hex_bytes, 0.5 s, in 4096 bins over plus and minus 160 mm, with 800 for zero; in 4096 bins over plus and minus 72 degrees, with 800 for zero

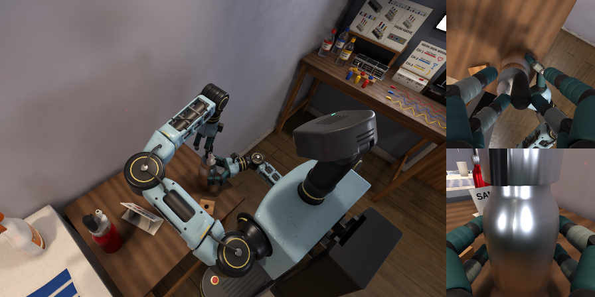R 33 859 560, -95 8 -30, -30 -1 95, 66, tips 19 -41 131, 19 42 131, -19 42 131, -19 -42 131. L 12 690 581, -7 100 2, 32 0 95, 49, tips 18 32 131, 19 -33 131, -19 -20 133, -19 20 133. Base. Camera 951, 9 77 63, 99 -11 0

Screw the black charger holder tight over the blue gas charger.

8008008008008008008988008008008008008008008008008008008008017E47A48117FE7348FD8007E280080082580080075F7E88008957EE800800800
